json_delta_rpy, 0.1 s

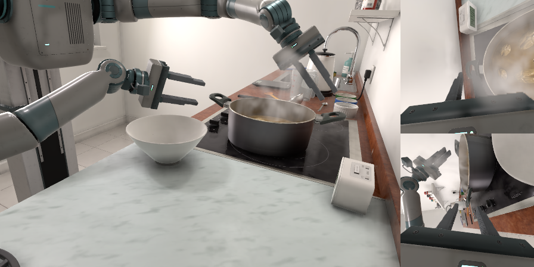R 571 99 119, 56 80 -23, -30 -6 -95, 55. L 927 172 159, 68 -14 -72, -73 -6 -68, 25. Camera 937 -603 311, -41 83 -38, 89 46 4

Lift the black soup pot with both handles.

{"right": {"position": {"x": 0.9, "y": 1.2, "z": -1.2}, "rotation": {"roll": 0.4, "pitch": -0.1, "yaw": 0.0}}, "left": {"position": {"x": 1.2, "y": 0.2, "z": -2.1}, "rotation": {"roll": -0.3, "pitch": -0.4, "yaw": -0.5}}}
